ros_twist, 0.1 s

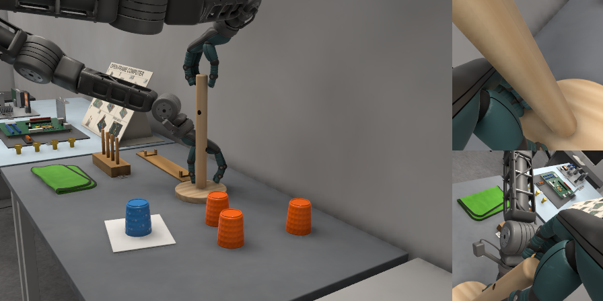R 635 -74 1106, 0 -1 -100, -34 94 -1, 44, tips 15 17 124, 21 76 125, 4 76 125, -12 76 122. L 668 -47 833, -4 -9 -100, -88 47 -1, 46, tips 16 -13 125, 21 -76 126, 4 -73 125, -13 -76 122. Base. Camera 7 -1094 1262, 55 79 -27, 82 -57 2

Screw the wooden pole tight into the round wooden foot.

right_twist: {linear: {x: -0.010, y: 0.000, z: -0.010}, angular: {x: 0.00, y: 0.00, z: 0.00}}
right_gripper: {position: 0.044}
right_thumb: {thumb_x: 0.000, thumb_y: 0.000, thumb_z: 0.000}
right_index: {index_x: 0.000, index_y: 0.000, index_z: 0.000}
right_middle: {middle_x: 0.000, middle_y: 0.000, middle_z: 0.000}
right_ring: {ring_x: 0.000, ring_y: 0.000, ring_z: 0.000}
left_twist: {linear: {x: -0.002, y: 0.000, z: 0.006}, angular: {x: 0.00, y: 0.00, z: 0.00}}
left_gripper: {position: 0.056}
left_thumb: {thumb_x: -0.001, thumb_y: -0.010, thumb_z: 0.001}
left_index: {index_x: 0.000, index_y: 0.000, index_z: 0.000}
left_middle: {middle_x: 0.000, middle_y: 0.000, middle_z: 0.000}
left_ring: {ring_x: 0.000, ring_y: 0.000, ring_z: 0.000}
cmd_vel: {linear: {x: 0.000, y: 0.000}, angular: {z: 0.00}}
